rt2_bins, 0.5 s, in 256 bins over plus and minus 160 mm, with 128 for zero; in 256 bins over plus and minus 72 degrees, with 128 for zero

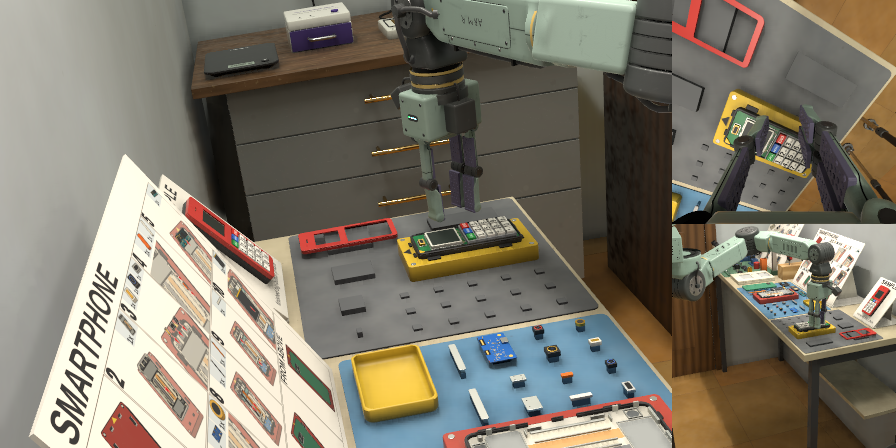R 678 -108 822, -1 0 -100, -86 -52 1, 35. Base. Camera 801 934 1259, 2 -92 -39, -99 4 -14

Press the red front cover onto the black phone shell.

0 215 96 125 127 128 218 111 128 128 128
